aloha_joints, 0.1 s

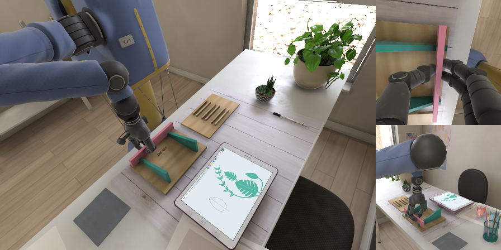R joints 119 58 -125 138 -72 8 -18, 490 -312 60, -9 3 -100, -99 -6 9, 6, tips 0 -14 176, 15 14 178, -15 13 178. Torso joints 548. Base. Camera 1013 -506 698, -53 45 -72, 73 67 -12
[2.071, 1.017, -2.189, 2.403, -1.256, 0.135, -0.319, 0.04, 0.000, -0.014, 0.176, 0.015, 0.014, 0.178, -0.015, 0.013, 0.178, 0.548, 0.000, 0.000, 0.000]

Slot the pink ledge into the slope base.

[2.067, 1.017, -2.189, 2.404, -1.253, 0.130, -0.315, 0.00, 0.000, 0.011, 0.162, 0.015, -0.006, 0.169, -0.015, -0.007, 0.168, 0.548, 0.000, 0.000, 0.000]
